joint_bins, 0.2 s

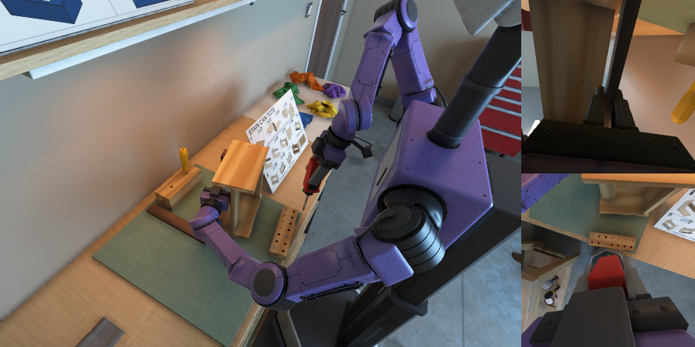R joints 143 13 72 128 -45 -65 94, 295 45 338, 23 12 -97, 47 -88 0, 46. L joints 42 29 118 61 143 59 50, 597 41 145, 25 -97 0, 97 25 0, 16. Torso joints 846. Base. Camera 218 633 874, 27 -66 -70, -89 -45 9

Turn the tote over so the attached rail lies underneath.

128 128 128 128 128 128 128 98 128 128 128 127 127 129 125 97 128 128 128 128
